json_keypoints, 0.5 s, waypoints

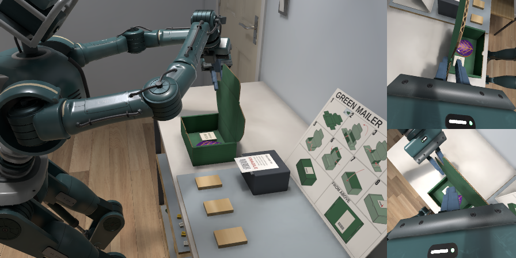R 579 53 1080, 33 44 -84, 86 -51 7, 0. L 619 150 970, 0 -67 -74, -100 0 0, 19. Base. Camera 267 -1030 1479, 18 85 -49, 98 -21 0
{"right": {"points": [539.5, 0.8, 1180.5, 570.8, 58.4, 1079.5, 587.9, 48.2, 1080.9]}, "left": {"points": [619.2, 230.1, 1059.1, 599.1, 150.0, 969.9, 638.6, 149.9, 969.8]}, "base": [0.0, 0.0, 0.000]}

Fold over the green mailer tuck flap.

{"right": {"points": [610.0, -2.2, 1183.8, 633.7, 67.6, 1088.5, 652.9, 62.8, 1091.9]}, "left": {"points": [618.2, 226.3, 1055.1, 608.0, 146.1, 965.8, 628.0, 146.1, 965.8]}, "base": [0.0, -0.1, 0.000]}
